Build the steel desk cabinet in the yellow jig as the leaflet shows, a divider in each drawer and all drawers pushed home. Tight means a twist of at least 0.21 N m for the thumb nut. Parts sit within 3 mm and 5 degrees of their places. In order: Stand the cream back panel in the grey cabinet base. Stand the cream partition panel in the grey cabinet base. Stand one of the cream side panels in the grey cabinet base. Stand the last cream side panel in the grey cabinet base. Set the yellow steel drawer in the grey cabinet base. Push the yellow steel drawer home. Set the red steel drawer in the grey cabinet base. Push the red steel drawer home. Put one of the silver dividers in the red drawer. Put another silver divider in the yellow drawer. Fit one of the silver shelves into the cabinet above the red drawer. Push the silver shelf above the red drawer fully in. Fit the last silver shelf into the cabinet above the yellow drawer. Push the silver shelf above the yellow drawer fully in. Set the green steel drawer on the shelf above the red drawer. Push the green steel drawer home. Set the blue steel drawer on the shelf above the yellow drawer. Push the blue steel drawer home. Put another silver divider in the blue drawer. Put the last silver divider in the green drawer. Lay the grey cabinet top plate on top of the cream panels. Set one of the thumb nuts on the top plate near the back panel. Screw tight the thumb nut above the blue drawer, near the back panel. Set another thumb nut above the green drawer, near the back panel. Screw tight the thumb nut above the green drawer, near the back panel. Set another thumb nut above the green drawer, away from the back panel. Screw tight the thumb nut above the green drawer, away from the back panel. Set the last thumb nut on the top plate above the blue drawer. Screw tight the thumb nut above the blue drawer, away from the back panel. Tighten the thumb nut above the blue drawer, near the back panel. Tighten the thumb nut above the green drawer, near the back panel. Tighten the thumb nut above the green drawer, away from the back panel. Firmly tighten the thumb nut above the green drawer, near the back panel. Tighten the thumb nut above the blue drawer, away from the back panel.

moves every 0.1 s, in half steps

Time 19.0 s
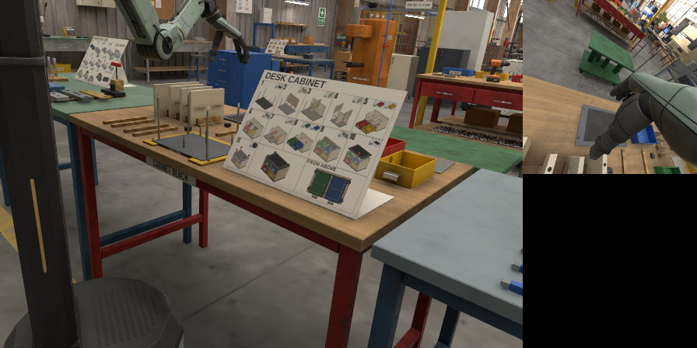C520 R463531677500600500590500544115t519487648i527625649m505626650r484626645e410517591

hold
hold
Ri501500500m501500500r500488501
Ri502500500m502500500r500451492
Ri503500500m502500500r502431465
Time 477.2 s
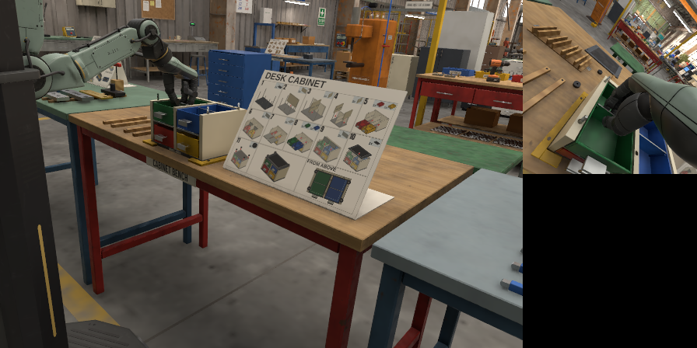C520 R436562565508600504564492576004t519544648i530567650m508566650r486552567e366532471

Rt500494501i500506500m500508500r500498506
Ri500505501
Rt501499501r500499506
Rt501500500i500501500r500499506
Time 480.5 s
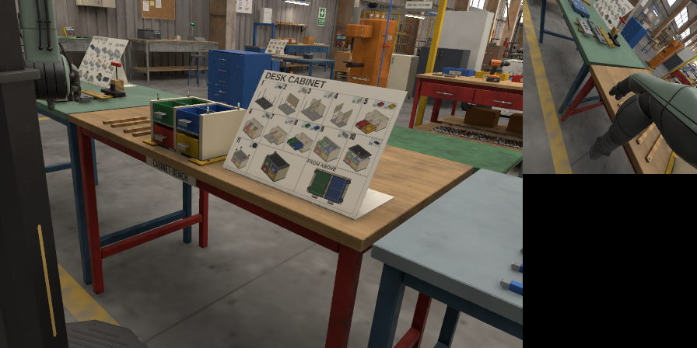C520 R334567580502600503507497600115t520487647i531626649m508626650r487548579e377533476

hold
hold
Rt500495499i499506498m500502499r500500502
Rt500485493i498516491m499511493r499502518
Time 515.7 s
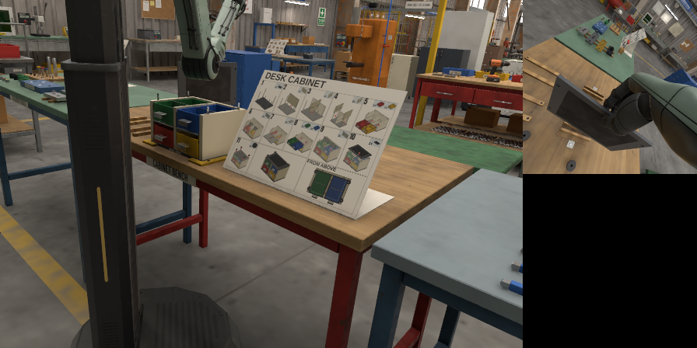C520 R448535642501600500433500574003t521543648i532565650m508564649r486552568e453526554

R496524491500476502500
R499534494500490502500
R499522496
R500504498498500500500
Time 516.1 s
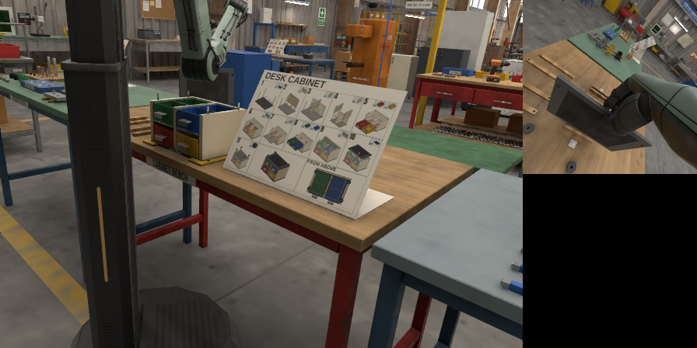C520 R447541641500600501427499568003t521543648i532565650m508564649r486552568e453527552

hold
hold
hold
hold
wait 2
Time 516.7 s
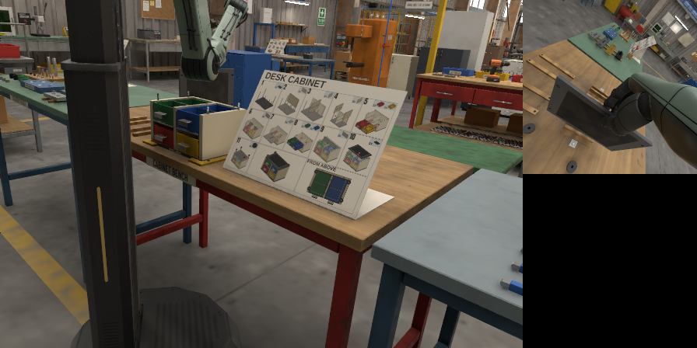C520 R447541641500600500427500568003t521543648i532565650m508564649r486552568e453526552

hold
hold
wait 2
Rt503537482i494480490
hold
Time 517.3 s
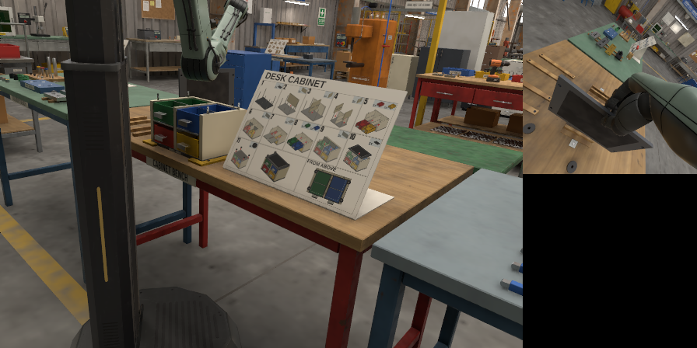C520 R447541641499600500427500568002t520543648i525565649m507564649r486552568e453526552

hold
Rt503537483i503478490m499485492
hold
Rt502537482i502477489m501486492
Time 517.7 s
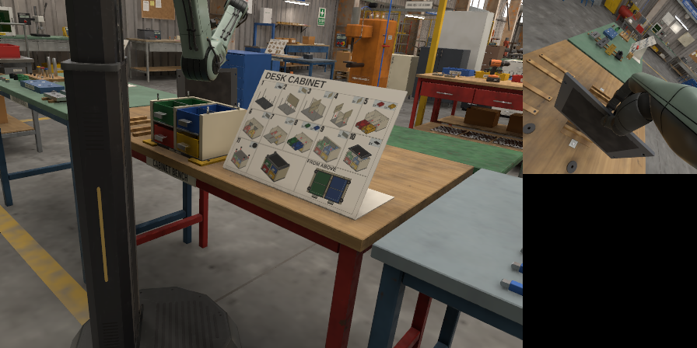C520 R447541641499600500427500568002t521543648i526566650m502562648r486552568e453526552

hold
Rt499538482i499478490m504488493
Rt498538482i495482491m503486492
Ri498480490
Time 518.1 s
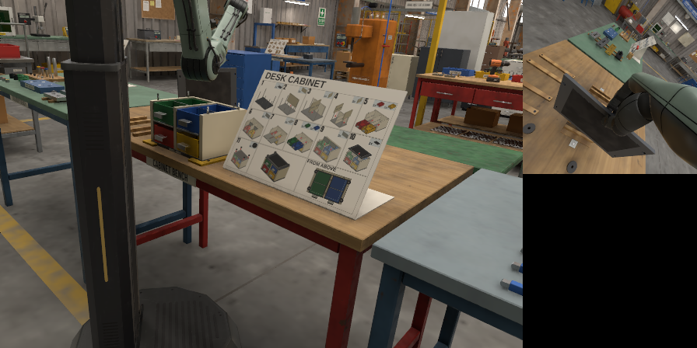C520 R447541641499600500427500568002t519543648i524566649m503562648r486552568e453526552

Ri502477489
hold
Rt500537482i499479490
Rt500538482i496481491
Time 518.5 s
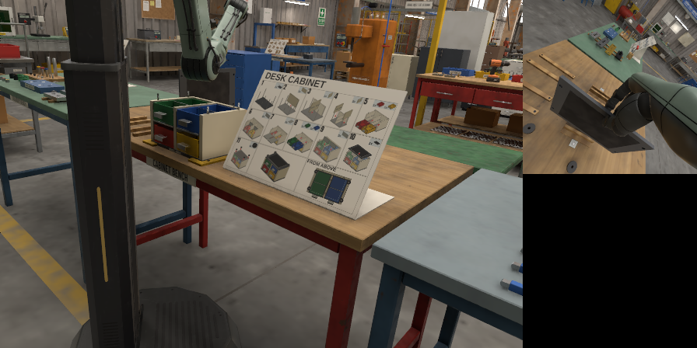C520 R447541641499600500427500568002t517543648i524565649m502563649r486552568e453526552

hold
Ri502477489
hold
Rt500537482i499479490m505485491
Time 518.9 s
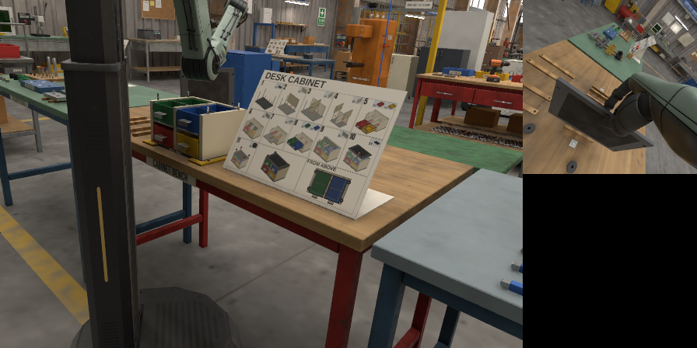C520 R447541641499600500427500568003t517542648i530564649m502564649r486552568e453526552

Ri497482491
hold
hold
Ri494486493m505482490
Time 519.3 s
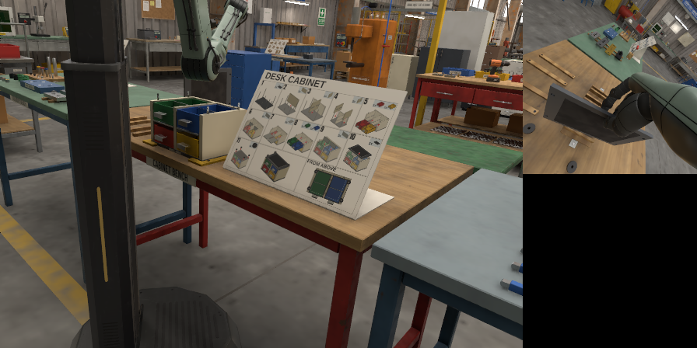C520 R447541641499600500427500568002t515542648i534561648m502565649r486552568e453526552

hold
hold
R498500500t505538483i495485493m502481490
R496502503
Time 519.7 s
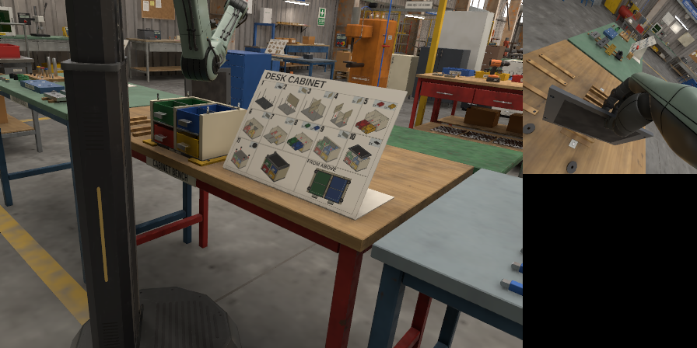C520 R447542641499600500427500568002t514543648i532562648m506566650r486552568e453526552

R494504503
R494504503
R496504503
R496502503t507538483m500481489
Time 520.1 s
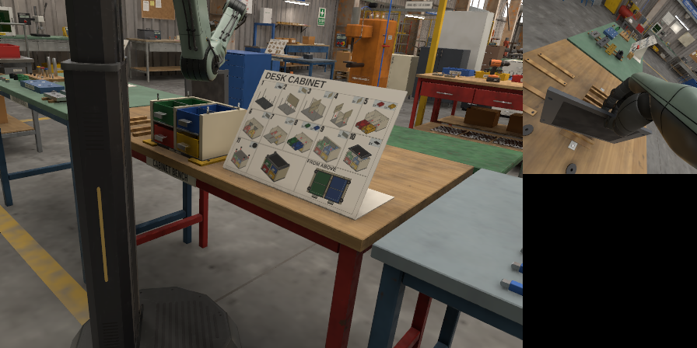C520 R446543642499600500427500568002t514543648i532561648m506566650r486552568e453527552

hold
hold
hold
R500498500t508538482i494485492
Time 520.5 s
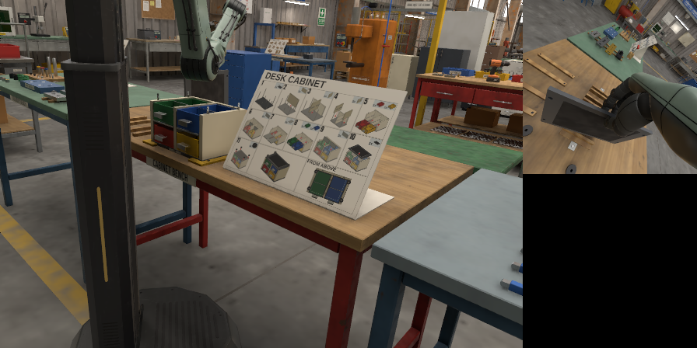C520 R446543642499600500427500568002t514543648i532561648m507566650r486552568e453527552

R500502500
R500506498
R500506498
R500506498
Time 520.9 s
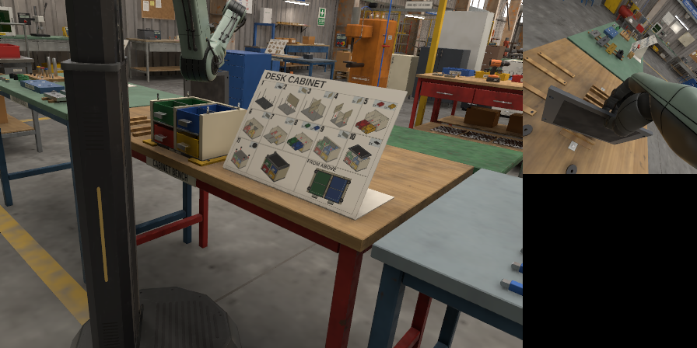C520 R446545642499600500427500568002t514543648i531562648m507566650r486552568e452527551

R500506498t509538482i496484492
R500506500
R500496500
R500496498t510539482i493484492
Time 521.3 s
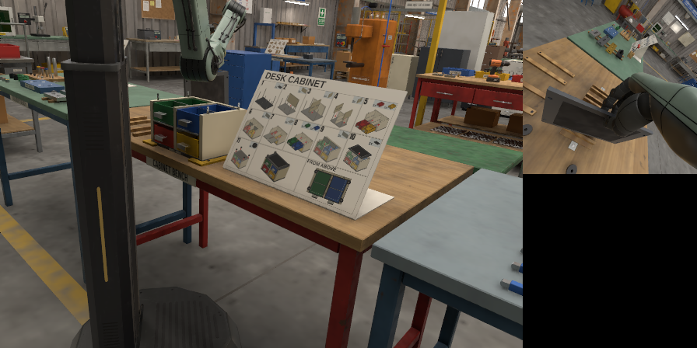C520 R446545642500600500427500568002t515542648i533561648m507566650r486552568e452527551

hold
hold
hold
hold
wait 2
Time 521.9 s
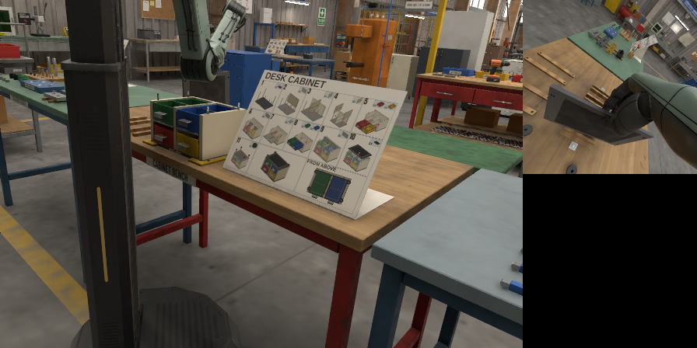C520 R446545642499600500427500568003t516543648i531562648m507565649r486552568e452527551

Rt511539482i495482491m500481489
hold
hold
R500498500502504500500i490482491
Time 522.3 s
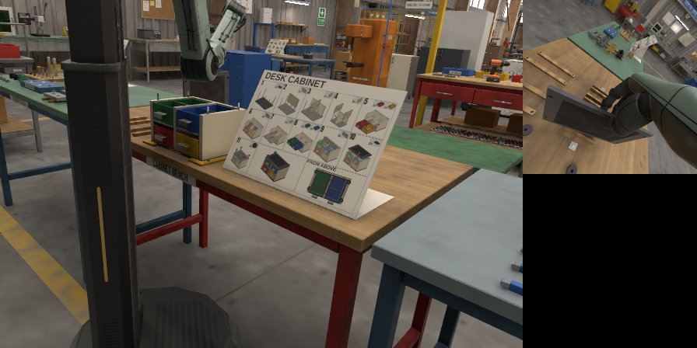C520 R446545642500600500427500568002t517542648i535561648m505565649r486552568e452527551

R500498500502508500500
R500498498500508500500
R502498500500508500500t512539481i495482490m501480488
R502498500500508498500
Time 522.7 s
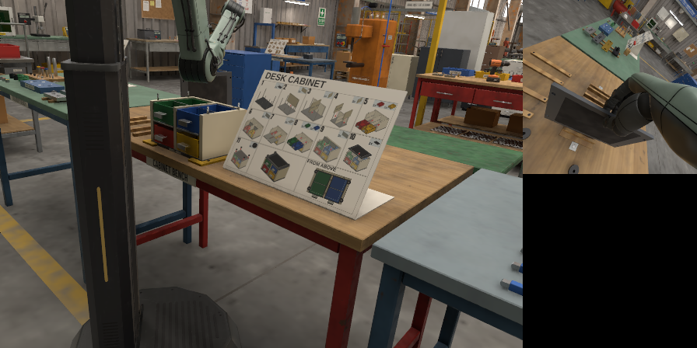C520 R446545642500600500432500573003t517542648i528563649m507565649r486552568e452527550

R500498500500508498500
R500498500500506500500i499482491m499483490
hold
Rt508538482i496480491
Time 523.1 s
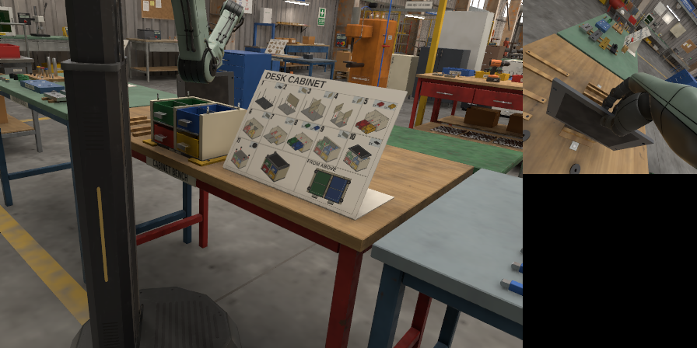C520 R446545642500600500434500575003t522542648i535563648m505564649r486552568e451528549

Rt505539482i492479490m501482490
Ri489478489
hold
Rt504539481i496480490m497486492
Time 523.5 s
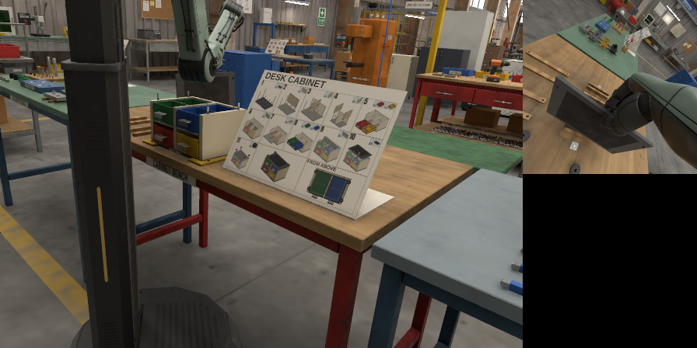C520 R446545642500600500434500575002t523542648i529564649m510563648r486552568e451528549

hold
hold
R500498498500498500500t503539481i493480489m501484490
R498500498500494500500
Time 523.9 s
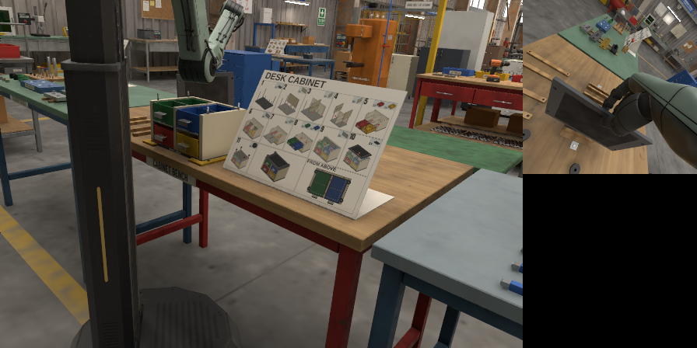C520 R446545642500600500433500574002t523542648i532563649m503563648r486552568e452528549

R498500500500492500500t502540481m502483489
R500500500500494500500i494479490m504482490
R502500500500494500500m502484491
R500500498500492500500t500539482m499487493
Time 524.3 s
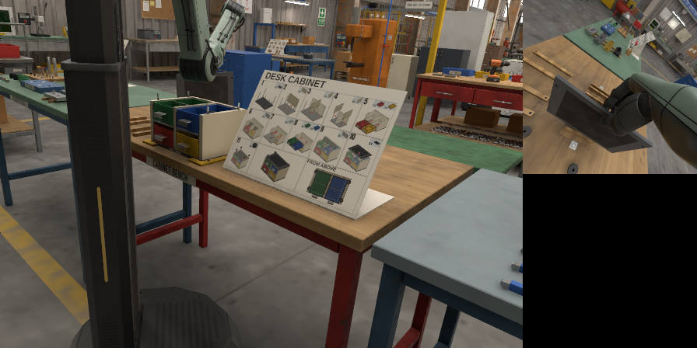C520 R446545642500600500429500571002t524542648i532564649m508563648r486552568e452527550

R500502498500494502500
R500502500500494502500
R500502500500496500500t499540481m497489494
hold
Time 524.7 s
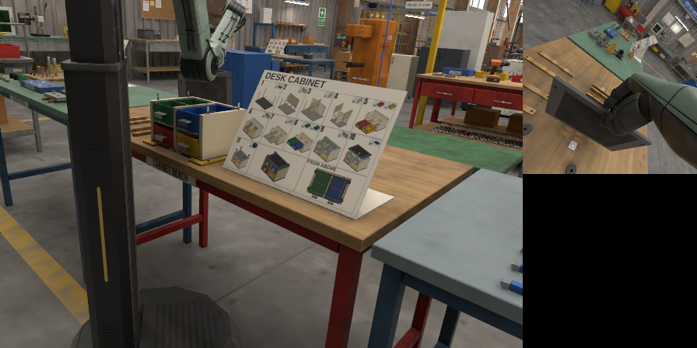C520 R446545642500600500427500568003t523542648i532563649m510564649r486552568e452527551

R500504498
Rt500539481m498487493
hold
R500500500
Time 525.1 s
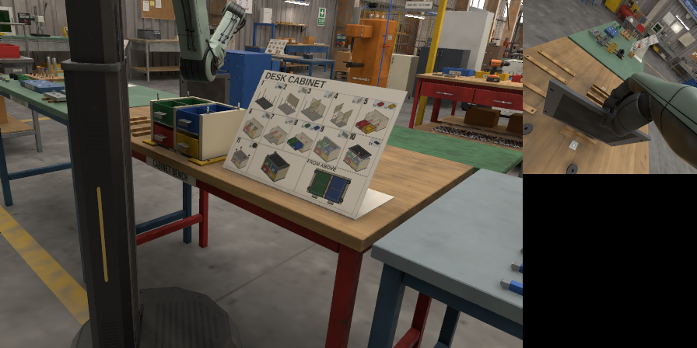C520 R446546642500600500427500568003t522542648i532563649m510564649r486552568e452527551

hold
R500496500
hold
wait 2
R500498500
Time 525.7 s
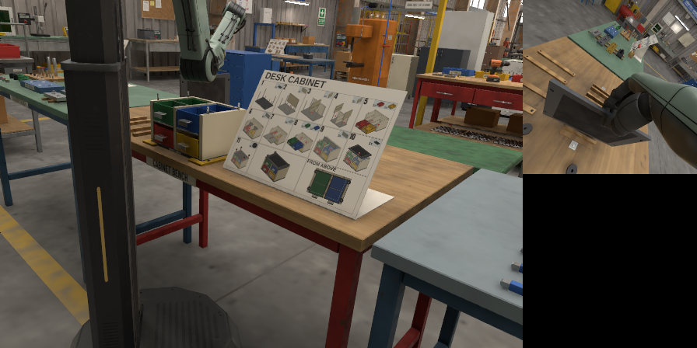C520 R446546642500600500427500568003t522542648i532563649m510564649r486552568e452527551

R502502498
R502506498t500539481i494481490
R502506498500502500500
R502504498
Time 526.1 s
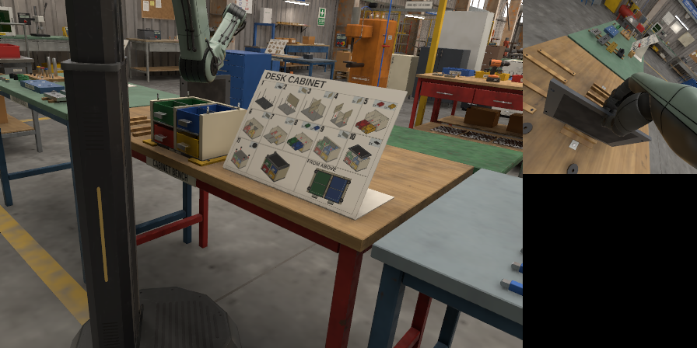C520 R446548642500600500427500569003t521542648i531563649m510564649r486552568e452527550

R502504498
R502506498500502500500
R502506498i496482491
R499508496
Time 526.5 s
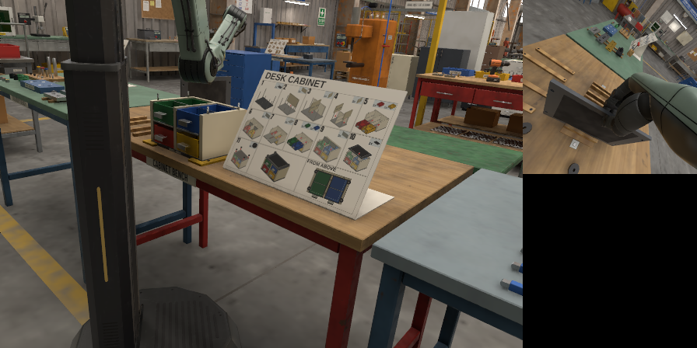C520 R447549642500600500428499569003t521542648i531563649m511564649r486552568e452528549

R499510496
R499512496
hold
R500496500500500500500
hold
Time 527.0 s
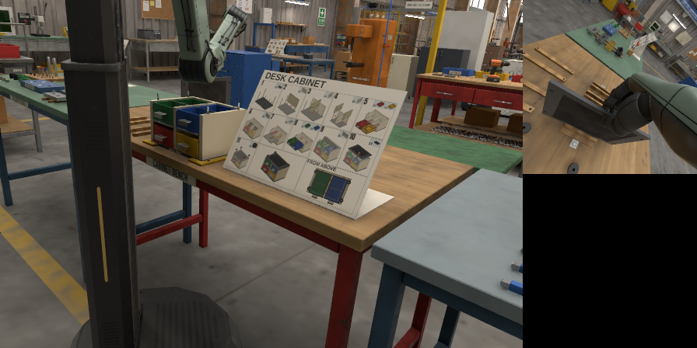C520 R447549642500600501428499570003t521542648i533562649m511565649r486552568e452528549

R498498500
hold
hold
R500498498
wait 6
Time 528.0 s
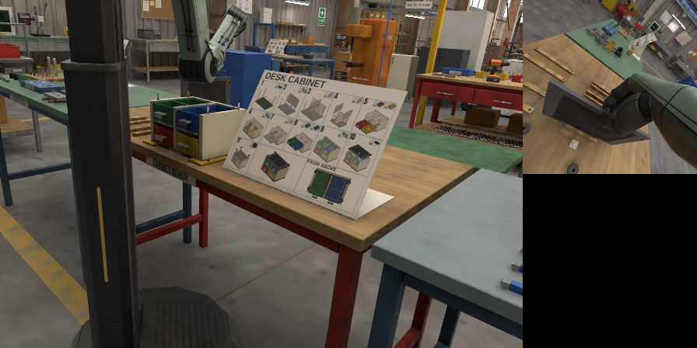C520 R447549642500600501428499570003t521542648i533562649m511565649r486552568e452528549

R500498500500502500500
R500498500500504500500
R500496498500508500500
R502496498500510500500
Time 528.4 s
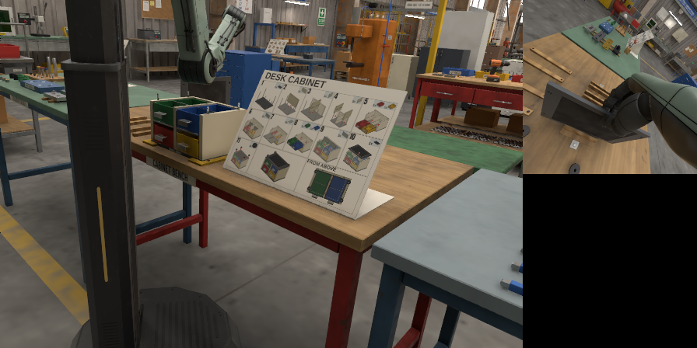C520 R447549642500600501432499573003t520542648i533562649m511565649r486552568e452528548

R502498498500508500500
R500498500t503540481m496485492
hold
R500502500
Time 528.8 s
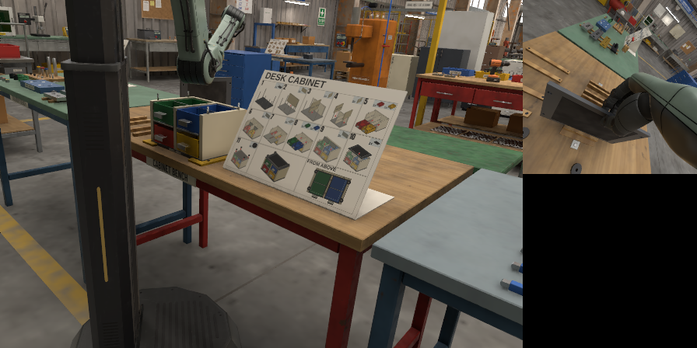C520 R447550642500600501434499575003t520542648i533562649m510565649r486552568e451528547

R502504500
R502502498m497484492
R502502498
R502504498
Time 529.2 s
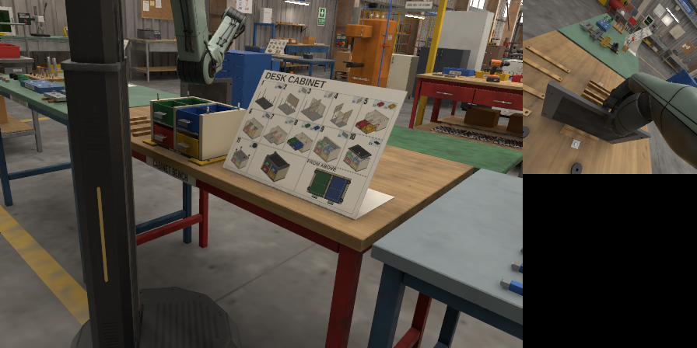C520 R447551642499600501434499575003t520542648i533562649m508565649r486552568e451529546

Rm498483491
hold
R500500500m501481490
Rm505480489
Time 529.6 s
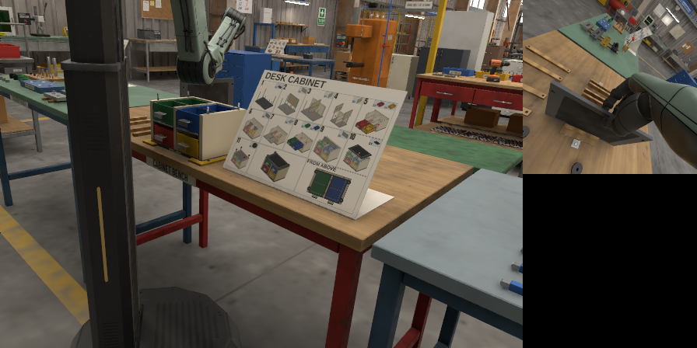C520 R447551642499600501434499575003t519542648i533562649m507565649r486552568e451529546

Rm502481489
Ri493482491m499484491
hold
Rm496487493
